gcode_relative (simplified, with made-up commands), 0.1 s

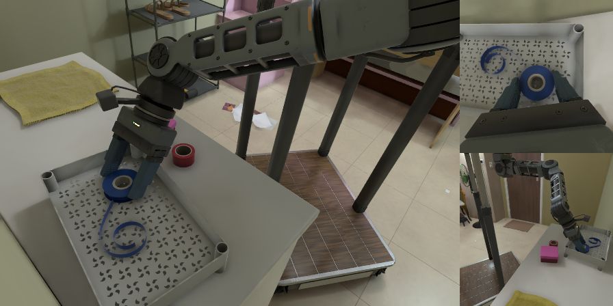R 438 -747 46, 38 -45 -80, -76 -65 0, 66. Camera 828 -678 456, -71 22 -66, 21 97 10

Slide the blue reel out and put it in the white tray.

G91 G1 X0.5 Y-0.3 Z0.2 A-0.1 B-0.2 C0.0 S78.6
